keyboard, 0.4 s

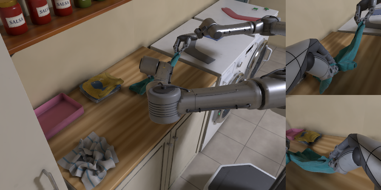R 206 770 1229, -36 73 -59, -88 -5 48, 0, tips 19 51 132, 26 62 136, 7 57 135, -11 53 132. L 61 784 1016, 27 95 18, 29 10 -95, 0, tips 19 -50 131, 18 -65 136, 5 -60 134, -11 -57 132. Base. Camera 915, 0 67 75, 100 0 0

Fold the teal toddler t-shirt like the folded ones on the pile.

R> a7 r25 w4 e1 j3 thumb 0 1 0 ring 0 -1 0 L> a13 r42 w5 i3 q5 l5
